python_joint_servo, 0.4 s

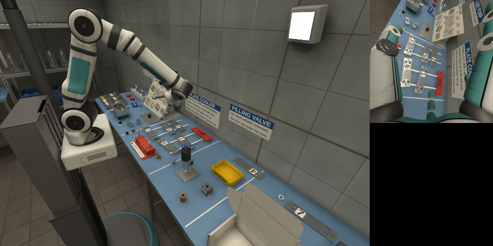R joints 16 14 119 59 76 -25, 504 86 384, 7 84 -54, 93 -25 -26, 158, tips 0 -89 147, 113 -36 129, 52 72 147, -52 72 147, -113 -36 129. Torso joints 825. Base. Camera 153 -788 786, 39 77 -51, 89 -46 0
arm.servo_j([0.287, 0.236, 2.083, 1.021, 1.327, -0.428])
arm.gripper.move(0.158)
arm.move_thumb(0.000, -0.089, 0.147)
arm.move_index(0.113, -0.036, 0.129)
arm.move_middle(0.052, 0.072, 0.147)
arm.move_ring(-0.052, 0.072, 0.147)
arm.move_little(-0.113, -0.036, 0.129)
torso.move(0.825)
base.move(0.000, 0.000, 0.000)

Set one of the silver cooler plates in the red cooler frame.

arm.servo_j([0.118, 0.335, 1.922, 0.700, 1.218, -0.225])
arm.gripper.move(0.133)
arm.move_thumb(0.000, -0.074, 0.147)
arm.move_middle(0.043, 0.059, 0.147)
arm.move_ring(-0.043, 0.059, 0.147)
